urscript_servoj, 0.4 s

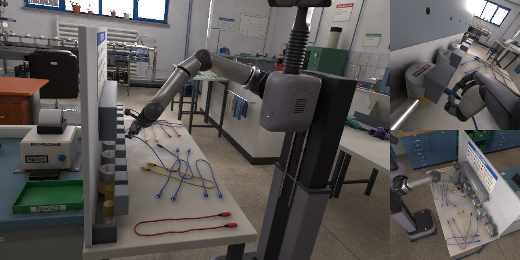R joints 111 11 20 76 88 56 -14, 626 -229 914, 45 -2 -89, -5 -100 0, 4, tips 15 27 91, 15 49 93, 5 38 53, -8 36 47. Torso joints 818. Base. Camera 676 892 1352, -28 -90 -32, -96 26 10
servoj([1.9429, 0.1918, 0.3533, 1.3265, 1.5281, 0.9819, -0.2392])
rq_move(244)
set_thumb([0.015, 0.027, 0.091])
set_index([0.015, 0.049, 0.093])
set_middle([0.005, 0.038, 0.053])
set_ring([-0.008, 0.036, 0.047])
set_torso([0.818])
set_base([0.000, 0.000, 0.0000])

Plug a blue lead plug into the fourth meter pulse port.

servoj([1.9963, 0.1952, 0.3619, 1.3714, 1.5592, 1.0308, -0.2177])
rq_move(210)
set_thumb([0.015, 0.021, 0.090])
set_index([0.014, 0.058, 0.092])
set_middle([0.005, 0.037, 0.058])
set_ring([-0.008, 0.035, 0.051])
set_base([0.000, 0.000, 0.0001])
